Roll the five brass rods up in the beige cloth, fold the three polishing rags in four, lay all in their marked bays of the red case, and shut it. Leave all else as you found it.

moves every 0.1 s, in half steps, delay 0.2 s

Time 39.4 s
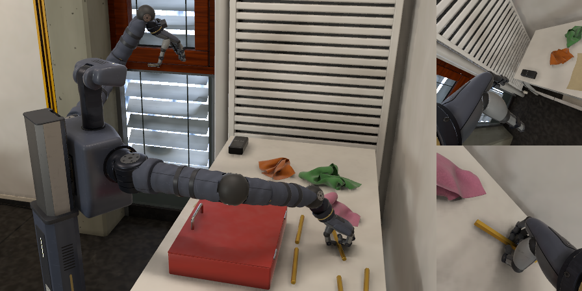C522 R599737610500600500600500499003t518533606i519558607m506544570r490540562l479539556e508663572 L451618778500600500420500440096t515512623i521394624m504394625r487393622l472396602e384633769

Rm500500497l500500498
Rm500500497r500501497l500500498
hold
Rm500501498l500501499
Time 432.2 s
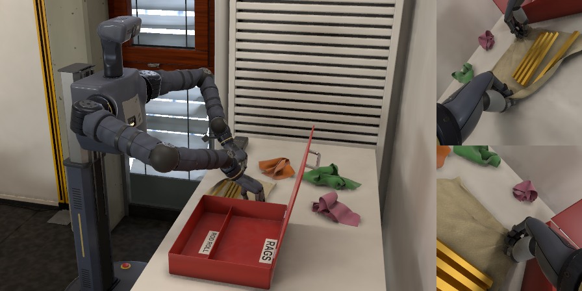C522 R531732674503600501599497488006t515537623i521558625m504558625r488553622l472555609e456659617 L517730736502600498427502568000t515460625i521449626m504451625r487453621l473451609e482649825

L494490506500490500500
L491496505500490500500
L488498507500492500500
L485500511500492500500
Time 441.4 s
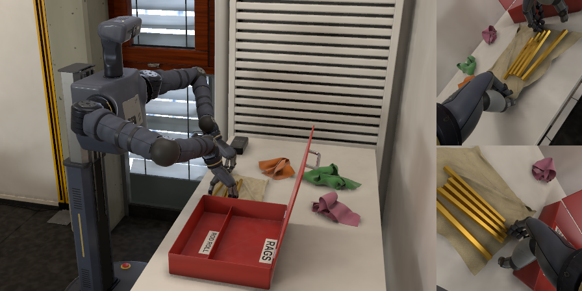C522 R501729681473596493596526486060t515509625i521584625m504584625r488585622l473587610e457653617 L506730742502600498422503562000t515460625i521449626m504451625r487453621l473451609e474650832

R503500517
R502500512
R501500506
hold
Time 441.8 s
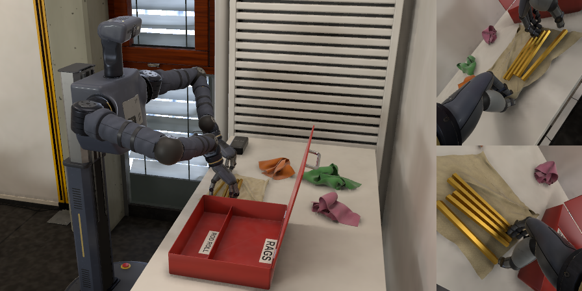C522 R502729686473596493595526486060t515509625i521584625m504584625r488585622l473587610e459654621 L506730742502600498422503562000t515460625i521449626m504451625r487453621l473451609e474650832

hold
R497498490
R495498480
R494498469
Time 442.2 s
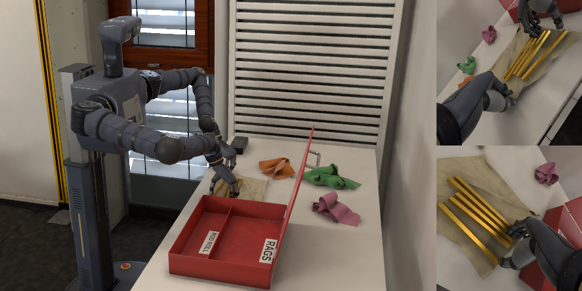C522 R502729687473596493596526486060t515509625i521584625m504584625r488585622l473587610e460654621 L506730742502600498422503562000t515460625i521449626m504451625r487453621l473451609e474650832

R492498466
R489498469
R486500480
R485500490
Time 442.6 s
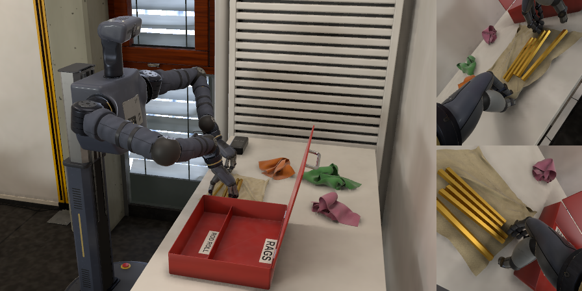C522 R501729681473596493596526486060t515509625i521584625m504584625r488585622l473587610e457653616 L506730742502600498422503562000t515460625i521449626m504451625r487453621l473451609e474650832

R485500497
R488500502
R491502505
hold
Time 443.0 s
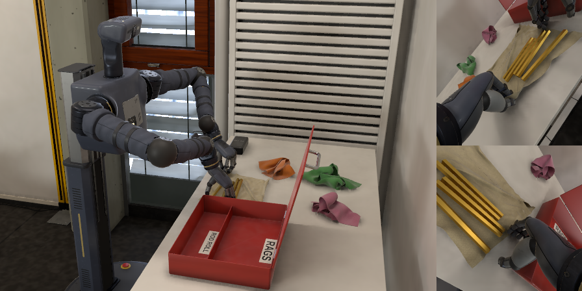C522 R498728678473596494596526486060t515509625i521584625m504584625r488585622l473587610e455653613 L506730742502600498422503562000t515460625i521449626m504451625r487453621l473451609e474650832

hold
hold
R500500504
R501500511
R503500517
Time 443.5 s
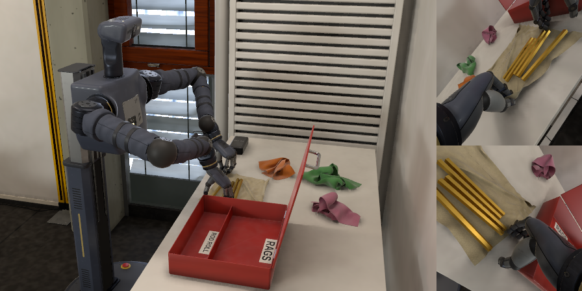C522 R497729678473596493596526486060t515509625i521584625m504584625r488585622l473587610e455653613 L506730742502600498422503562000t515460625i521449626m504451625r487453621l473451609e474650832

R503500521
R504498523
R504498523
R505500520
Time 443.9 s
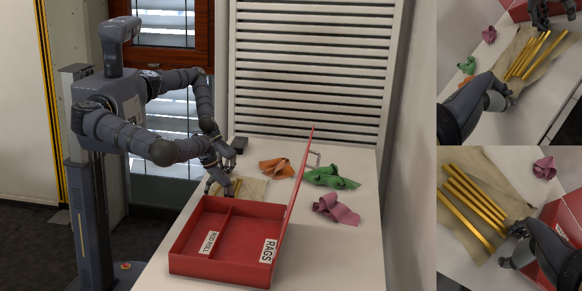C522 R497729682473596493595526486060t515509625i521584625m504584625r488585622l473587610e457653616 L506730742502600498422503562000t515460625i521449626m504451625r487453621l473451609e474650832

R505500520
R503500517
R502500512
R502500508
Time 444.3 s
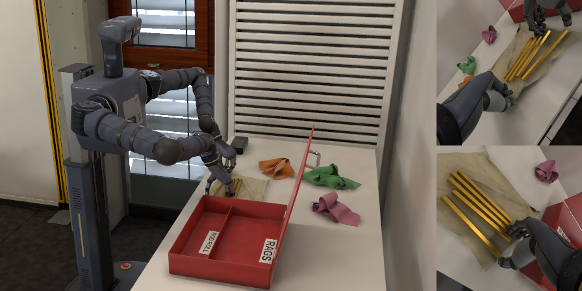C522 R498729686473596493595526486060t515509625i521584625m504584625r488585622l473587610e459654620 L506730742502600498422503562000t515460625i521449626m504451625r487453621l473451609e474650832

hold
hold
hold
R496498489
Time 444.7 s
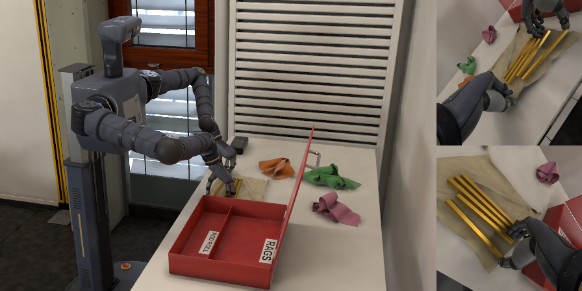C522 R499729688473596493595526486060t515509625i521584625m504584625r488585622l473587610e460654621 L506730742502600498422503562000t515460625i521449626m504451625r487453621l473451609e474650832

R494498478
R494498469
R492498466
R489498469
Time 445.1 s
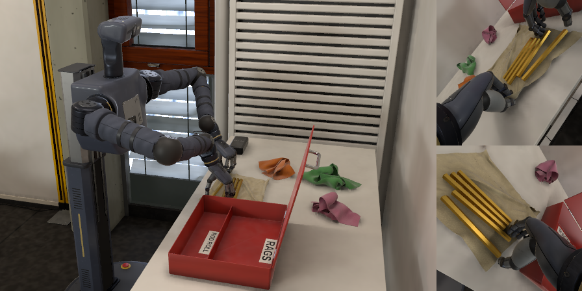C522 R498729685473596494596526486060t515509625i521584625m504584625r488585622l473587610e459654619 L506730742502600498422503562000t515460625i521449626m504451625r487453621l473451609e474650832

R487500477
R484500488
R484500496
R485502502
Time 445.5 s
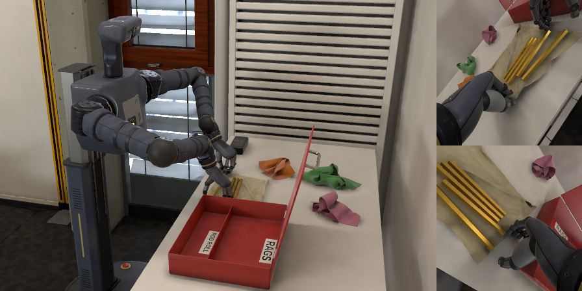C522 R495728679473596494596526486060t515509625i521584625m504584625r488585622l473587610e455653614 L506730742502600498422503562000t515460625i521449626m504451625r487453621l473451609e474650832

R490502503
R495502503
hold
hold
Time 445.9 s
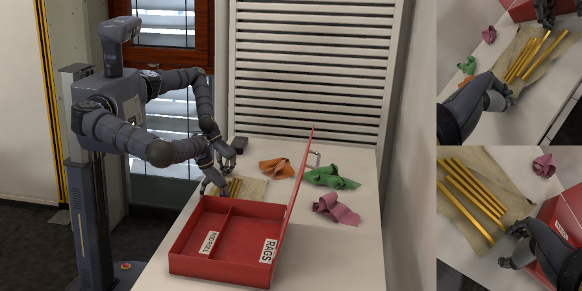C522 R493729679473596494596526486060t515509625i521584625m504584625r488585622l473587610e455653613 L506730742502600498422503562000t515460625i521449626m504451625r487453621l473451609e474650832

hold
R500498504
R501498511
R503500517
R504500523
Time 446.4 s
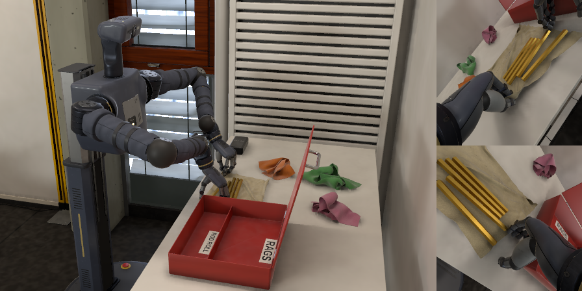C522 R493729680473596493596526486060t515509625i521584625m504584625r488585622l473587610e455653613 L506730742502600498422503562000t515460625i521449626m504451625r487453621l473451609e474650832

R505500525
R504500523
R504500523
R506500522
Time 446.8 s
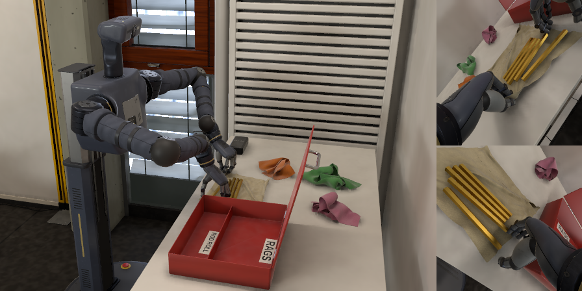C522 R494729685473596493596526486060t515509625i521584625m504584625r488585622l473587610e457654617 L506730742502600498422503562000t515460625i521449626m504451625r487453621l473451609e474650832

R504500516
R502500512
hold
R499500503
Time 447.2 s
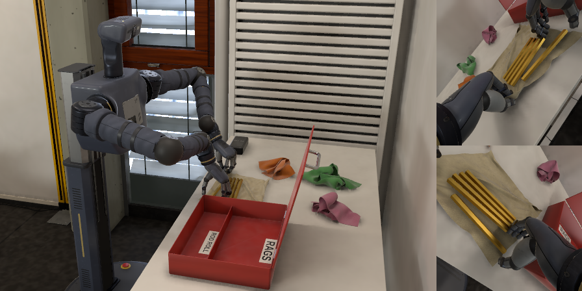C522 R495729689473596493595526486060t515509625i521584625m504584625r488585622l473587610e459654620 L506730742502600498422503562000t515460625i521449626m504451625r487453621l473451609e474650832

hold
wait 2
R497498490
R494496478 L498500501500502500500
R491496468 L498500501502504499500
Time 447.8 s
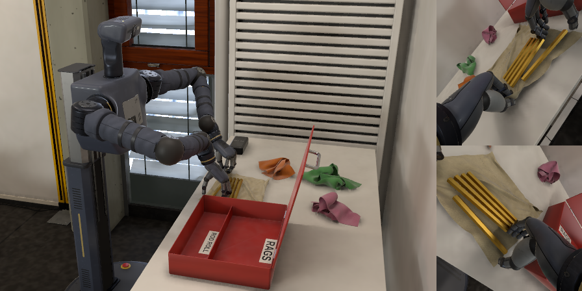C522 R495729689473596493596526486060t515509625i521584625m504584625r488585622l473587610e460654621 L506730742502600498422503562000t515460625i521449626m504451625r487453621l473451609e474650832

R489496465 L500498500502504499500
R489496469 L500498500501506502500
R484498477 L500500500500506500500
R474498487 L498500501500508500500
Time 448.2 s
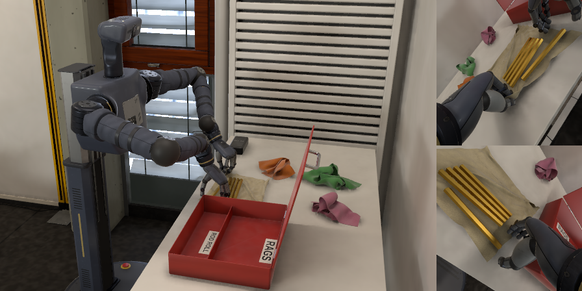C522 R493728683473596493596526486060t515509625i521584625m504584625r488585622l473587610e457653616 L506730742502600499423502564000t515460625i521449626m504451625r487453621l473451609e474649832

R467498494 L498500501500508500500
R466500501 L500500500500508500500
R471502505 L501500502500506500500
R474502510 L501498502500506500500e502490499
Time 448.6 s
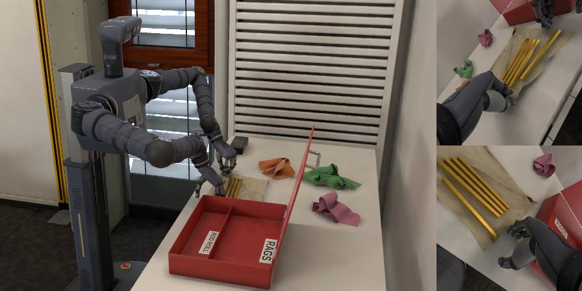C522 R488728680473596494596526486060t515509625i521584625m504584625r488585622l473587610e454652611 L506730742502600499427502568000t515460625i521449626m504451625r487453621l473451609e474649832

R476504511 L498500501500506500500
R483504510 L498500501
R488504507 L498500501500502500500
hold
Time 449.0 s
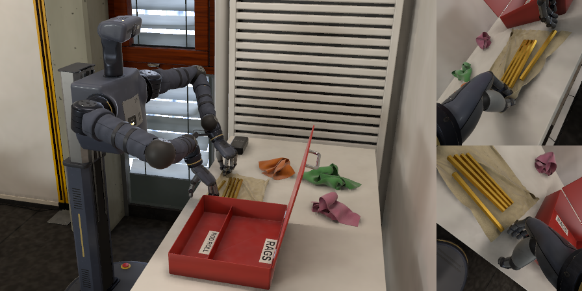C522 R482728682473596493596526486060t515509625i521584625m504584625r488585622l473587610e454653612 L506730742502600499430502572000t515460625i521449626m504451625r487453621l473451609e474647832

hold
hold
R501500506
R504500511
R505500518
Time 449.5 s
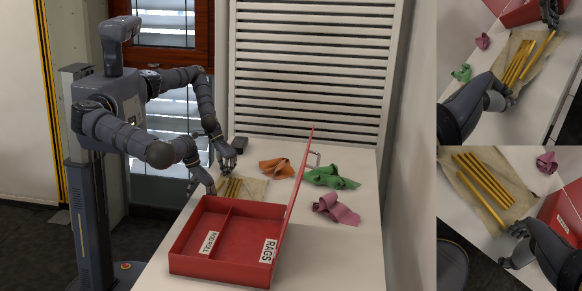C522 R481729682473596493596526486060t515509625i521584625m504584625r488585622l473587610e454654612 L506730742502600499431502572000t515460625i521449626m504451625r487453621l473451609e474647832

R506500522
R507500521
R508498523
R508498523
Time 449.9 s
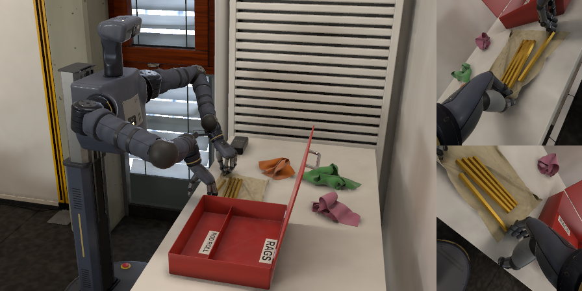C522 R482729686473596493595526486060t515509625i521584625m504584625r488585622l473587610e456655615 L506730742502600499431502572000t515460625i521449626m504451625r487453621l473451609e474647832

R508500523
R505500518
R504500511
R501500506
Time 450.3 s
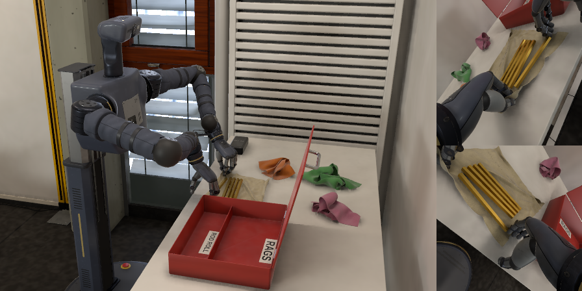C522 R484729691473596493595526486060t515509625i521584625m504584625r488585622l473587610e459655620 L506730742502600499431502572000t515460625i521449626m504451625r487453621l473451609e474647832

hold
hold
hold
R498498497
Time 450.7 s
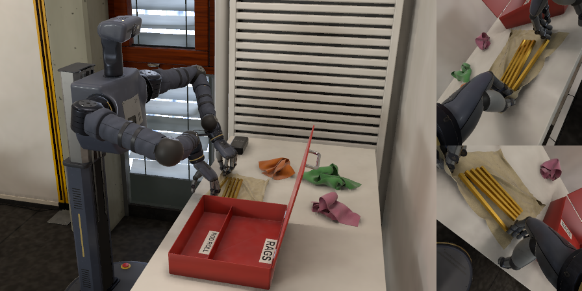C522 R484729692473596493595526486060t515509625i521584625m504584625r488585622l473587610e459655621 L506730742502600499431502572000t515460625i521449626m504451625r487453621l473451609e474647832

R494498494
R489498493
R487498494
R485498502
R484500512
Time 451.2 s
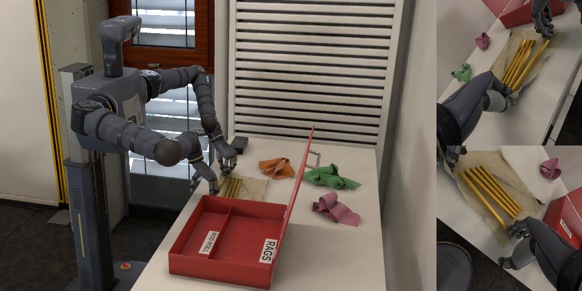C522 R483729691473596493596526486060t515509625i521584625m504584625r488585622l473587610e459655620 L506730742502600499431502572000t515460625i521449626m504451625r487453621l473451609e474647832

R488500516
R493500516
R499500519e505512513
R505500520
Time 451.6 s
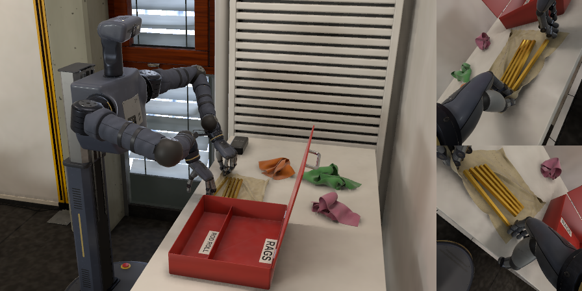C522 R480728693473596493596526486060t515509625i521584625m504584625r488585622l473587610e459656621 L506730742502600499431502572000t515460625i521449626m504451625r487453621l473451609e474647832

R505500518
R505500513
R505502509
R507500500
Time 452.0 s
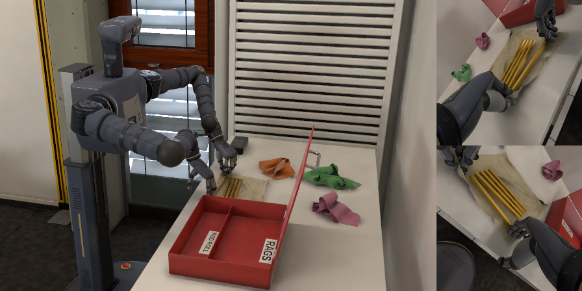C522 R480728697473596493596526486060t515509625i521584625m504584625r488585622l473587610e461657625 L506730742502600499431502572000t515460625i521449626m504451625r487453621l473451609e474648832

R511500496
R518500495
R522500494
R522500494
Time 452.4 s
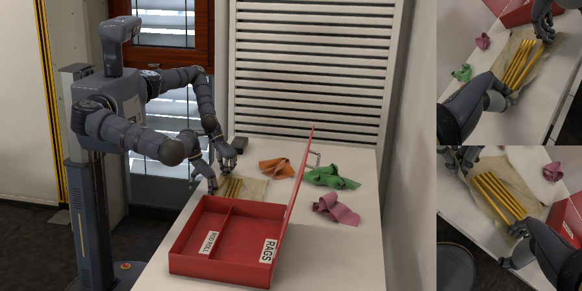C522 R482729698473596493595526486060t515509625i521584625m504584625r488585622l473587610e461657626 L506730742502600499431502572000t515460625i521449626m504451625r487453621l473451609e474648832

R519500496
R516500496
hold
hold
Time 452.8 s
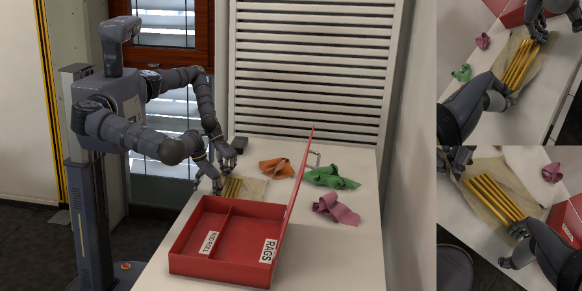C522 R487729696473596493595526486060t515509625i521584625m504584625r488585622l473587610e461657625 L506730742502600499431502572000t515460625i521449626m504451625r487453621l473451609e474648832

hold
Ri500501500
hold
R499496498t500497500i500505500m500503500r500503500l500503499
R496490498i500506500
R494482497m500503500
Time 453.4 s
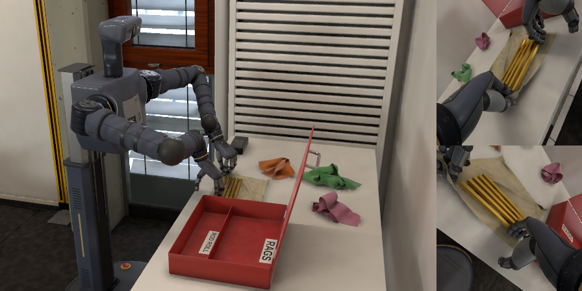C522 R488729696473596493596526486060t515509625i521584625m504584625r488585622l473587610e461656625 L506730742502600499431502572000t515460625i521449626m504451625r487453621l473451609e474648832

R490478494
R492482493501504497500i500499500
R495490491500508493500
R500498488501514486500i500498500
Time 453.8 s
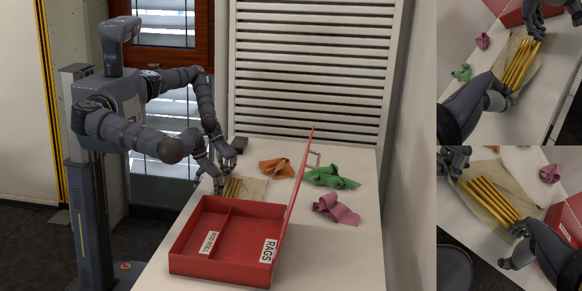C522 R487725695473596493596526486067t515507625i521589625m504587625r488588622l473590609e461655624 L506730742502600499431502572000t515460625i521449626m504451625r487453621l473451609e474648832

R505500488501518481500
R506502487501520481500
R509504488502520480500
R511506487501520478500
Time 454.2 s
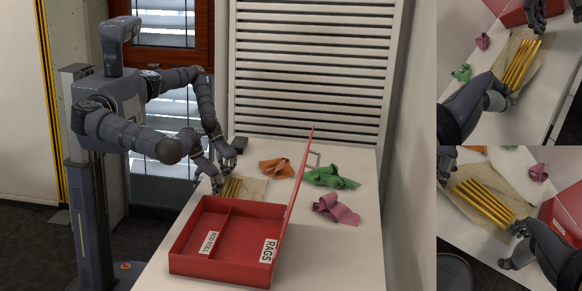C522 R487724693482598496596517477066t515506625i521588625m504587625r488588622l473590609e460655622 L506730742502600499431502572000t515460625i521449626m504451625r487453621l473451609e474648832

R511506487500520479500
R508508491500516484500
R507510492500510488500
R505512493
